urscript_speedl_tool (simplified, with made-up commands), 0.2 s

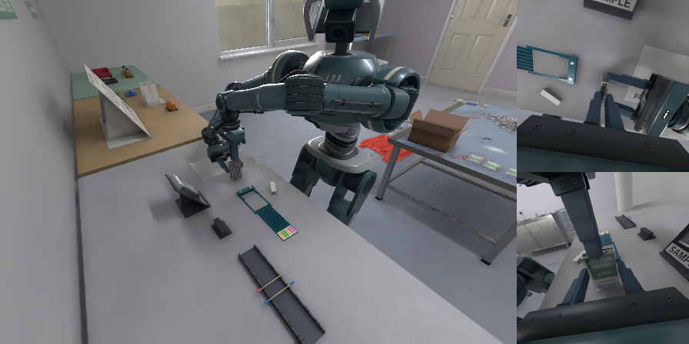R -114 497 735, 55 26 -80, -82 0 -57, 51. L -107 451 727, 0 100 -1, -56 1 83, 9. Base. Camera 558, -2 58 81, 100 4 0

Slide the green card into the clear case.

right: speedl(in_tool([0.000, 0.000, 0.000, 0.00, 0.00, 0.00]), a=5)
right: rq_move(142)
left: speedl(in_tool([-0.001, -0.003, -0.023, 0.00, 0.00, -0.04]), a=5)
left: rq_move(182)
set_base([0.000, 0.000, 0.00])
